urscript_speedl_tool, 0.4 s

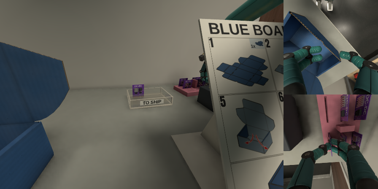R 348 148 573, -2 99 12, -27 -12 95, 0, tips 0 -7 145, 12 6 146, -12 7 146. L -323 74 -13, 0 100 0, -61 0 -79, 40, tips 0 29 130, 12 -28 130, -12 -28 130. Base. Head -51 22. Camera 1071, 0 37 93, 100 0 0

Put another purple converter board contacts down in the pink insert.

speedl(in_tool([0.000, -0.001, 0.006, 0.00, 0.00, 0.00]), a=5) # right
rq_move(252) # right
set_thumb([0.000, -0.040, 0.017]) # right
set_index([0.000, 0.034, 0.013]) # right
set_middle([0.000, 0.033, 0.012]) # right
speedl(in_tool([0.000, 0.000, 0.000, 0.00, 0.00, 0.00]), a=5) # left
rq_move(174) # left
set_thumb([0.000, 0.000, 0.000]) # left
set_index([0.000, 0.000, 0.000]) # left
set_middle([0.000, 0.000, 0.000]) # left
set_base([0.000, 0.000, 0.000])
set_head([0.00, 0.00])
